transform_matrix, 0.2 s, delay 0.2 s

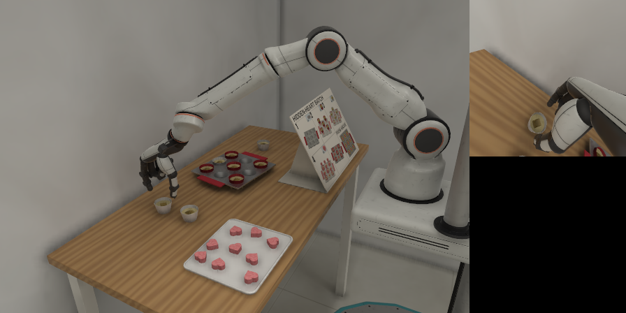R 771 296 955, -1 0 -100, 100 0 -1, 51, tips 21 16 177, 21 116 178, 9 61 105, -14 57 94, -31 56 85. Base. Camera -13 1084 1558, 48 -77 -42, -86 -51 -4
matrix: -0.001 1.000 -0.006 0.771 1.000 0.001 -0.002 0.296 -0.002 -0.006 -1.000 0.955; gripper: 0.051; thumb: 0.021 0.016 0.177; index: 0.021 0.116 0.178; middle: 0.009 0.061 0.105; ring: -0.014 0.057 0.094; little: -0.031 0.056 0.085
base: 0.000 0.000 0.000

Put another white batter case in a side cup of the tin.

matrix: 0.000 1.000 -0.007 0.772 1.000 0.000 -0.002 0.296 -0.002 -0.007 -1.000 0.920; gripper: 0.040; thumb: 0.021 0.024 0.177; index: 0.021 0.107 0.178; middle: 0.009 0.062 0.105; ring: -0.015 0.057 0.093; little: -0.030 0.056 0.085
